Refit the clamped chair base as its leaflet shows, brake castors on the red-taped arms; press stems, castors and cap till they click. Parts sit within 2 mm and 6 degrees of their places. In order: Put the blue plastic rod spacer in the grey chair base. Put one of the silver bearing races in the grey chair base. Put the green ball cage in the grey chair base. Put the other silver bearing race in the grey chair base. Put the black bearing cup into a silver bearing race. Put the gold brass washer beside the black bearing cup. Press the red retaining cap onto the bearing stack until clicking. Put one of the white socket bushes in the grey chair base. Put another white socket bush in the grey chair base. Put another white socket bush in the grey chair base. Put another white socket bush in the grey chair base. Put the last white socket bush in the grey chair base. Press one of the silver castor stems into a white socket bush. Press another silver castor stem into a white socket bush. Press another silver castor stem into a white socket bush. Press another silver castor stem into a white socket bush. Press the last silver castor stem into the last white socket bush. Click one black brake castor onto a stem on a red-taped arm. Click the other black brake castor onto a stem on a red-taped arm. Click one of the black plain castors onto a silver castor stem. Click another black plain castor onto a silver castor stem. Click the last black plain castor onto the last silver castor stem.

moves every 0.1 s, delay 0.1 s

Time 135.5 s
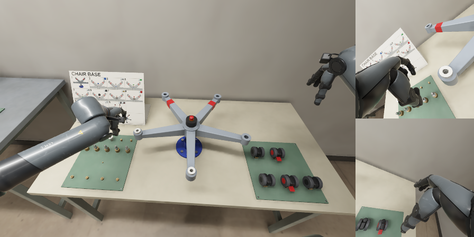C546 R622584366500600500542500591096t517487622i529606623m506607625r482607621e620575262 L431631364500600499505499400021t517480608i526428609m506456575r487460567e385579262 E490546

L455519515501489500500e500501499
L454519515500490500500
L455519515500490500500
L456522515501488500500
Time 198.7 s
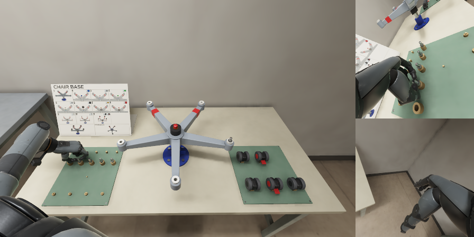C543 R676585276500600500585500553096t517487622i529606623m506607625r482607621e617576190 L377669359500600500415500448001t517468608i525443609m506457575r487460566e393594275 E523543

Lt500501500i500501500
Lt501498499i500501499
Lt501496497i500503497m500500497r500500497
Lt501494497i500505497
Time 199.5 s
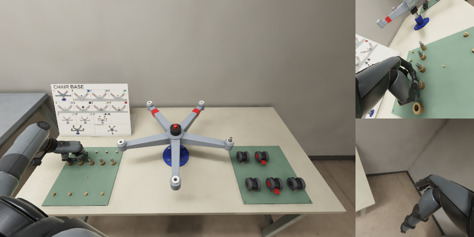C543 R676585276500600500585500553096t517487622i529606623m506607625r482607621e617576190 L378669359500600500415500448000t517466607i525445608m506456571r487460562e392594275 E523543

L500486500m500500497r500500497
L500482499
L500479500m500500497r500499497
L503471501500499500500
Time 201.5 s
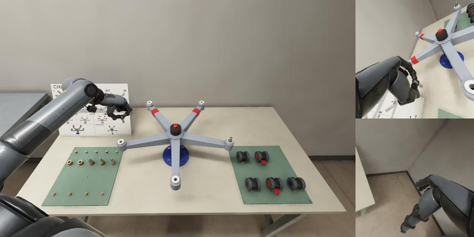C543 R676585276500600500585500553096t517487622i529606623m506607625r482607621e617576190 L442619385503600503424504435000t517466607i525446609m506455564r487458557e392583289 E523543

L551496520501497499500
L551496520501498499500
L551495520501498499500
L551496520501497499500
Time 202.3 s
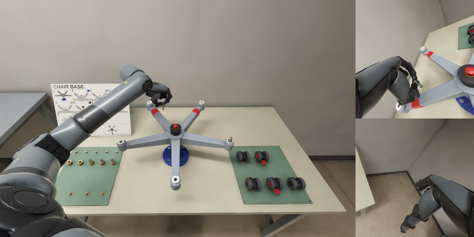C543 R676585276500600500585500553096t517487622i529606623m506607625r482607621e617576190 L486616403505600504430507429000t517466607i525446609m506455564r487458557e419587313 E523543

L552497520501496499500
L551497520501497499500
L551498520501498499500
L550499519501499500500
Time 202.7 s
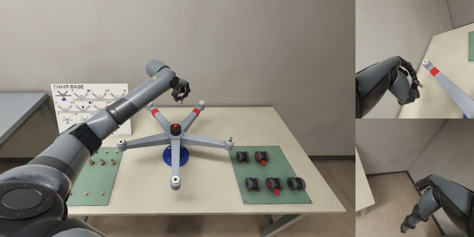C543 R676585276500600500585500553096t517487622i529606623m506607625r482607621e617576190 L508614412506600506434509426000t517466607i525446609m506455564r487458557e439585322 E523543

L547499518
L538501515
L528503511501499500500
L516506506
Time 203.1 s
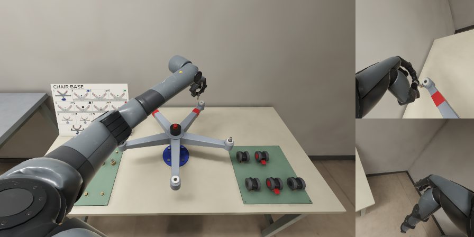C543 R676585276500600500585500553096t517487622i529606623m506607625r482607621e617576190 L527614419506600506434508425000t517466607i525446609m506455564r487458557e457578326 E523543

L507508503501500500500
L501507501
hold
hold
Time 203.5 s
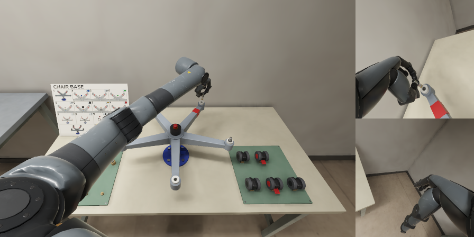C543 R676585276500600500585500553096t517487622i529606623m506607625r482607621e617576190 L530617420506600507435509425000t517466607i525446609m506455564r487458557e460578326 E523543

hold
hold
L500503500499500501500
L499507500497500501500
L500509500498500501500
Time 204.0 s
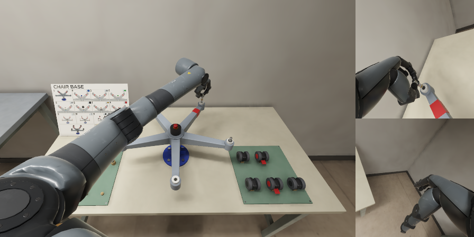C543 R676585276500600500585500553096t517487622i529606623m506607625r482607621e617576190 L530618420505600505434507425000t517466607i525446609m506455564r487458557e461577326 E523543

L500509500
L500511500
L500512500
L500513500
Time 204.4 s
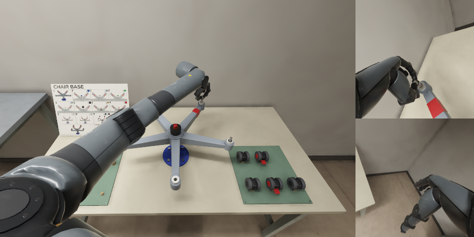C543 R676585276500600500585500553096t517487622i529606623m506607625r482607621e617576190 L530623420505600504434507425000t517466607i525446609m506455564r487458557e463578326 E523543

L499512500
L500507500
hold
hold
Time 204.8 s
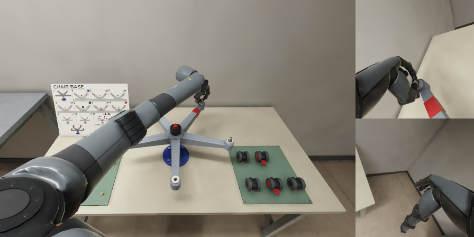C543 R676585276500600500585500553096t517487622i529606623m506607625r482607621e617576190 L530626420505600504435507425000t517466607i525446608m506455564r487458557e463579325 E523543

hold
L500505500t502494498i500508496r500499499
L500510500
L499515499t502493498
L499519500
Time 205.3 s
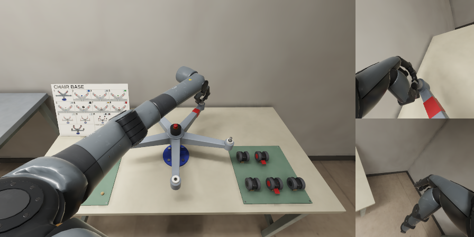C543 R676585276500600500585500553096t517487622i529606623m506607625r482607621e617576191 L530627421505600505434507425000t517466606i525446608m506455564r486457556e464579326 E523543

L499518500
L499516500
L499510500
L499503500
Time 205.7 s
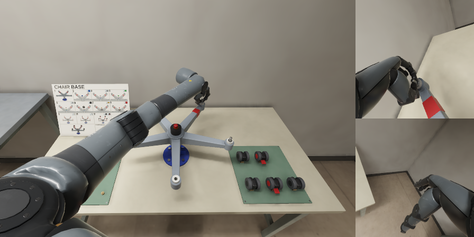C543 R676585276500600500585500553096t517487622i529606623m506607625r482607621e617576191 L530627421505600505434507425000t517466606i525445608m506455564r486457556e464579326 E523543

L499498500
L499494500
L500494500
L500495500
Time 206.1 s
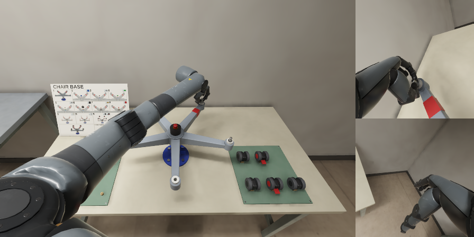C543 R676585276500600500585500553096t517487622i529606623m506607625r482607621e617576190 L529626420505600504435506425000t517466607i525446609m506455564r486457556e463579325 E523543

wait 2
Lt501494497i500505496
Lt500498499i500502499
L500496499t500501500i500499500
Li500498500
Lt500502500i500498500
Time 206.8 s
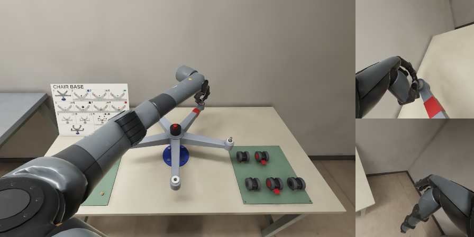C543 R676585276500600500585500553096t517487622i529606623m506607625r482607621e617576190 L530625420505600505435507425000t516467608i525445610m506455564r486457556e463579325 E523543

Lt500502500i500498500
Lt501506500i501493500m500500502r500501502
Lt501506499i501491499m500501505r500501505
Lt501504499m500501507r500501505
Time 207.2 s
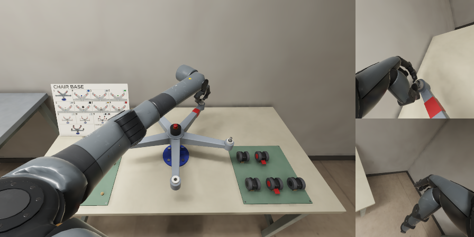C543 R676585276500600500585500553096t517487622i529606623m506607625r482607621e617576190 L530625420505600504434507425006t517471608i525440610m506456565r486458557e463579325 E523543

Lt500501500m500501507r500501505
L500500500i500499500m500500506r500501505
Lr500501505
Lr500501504
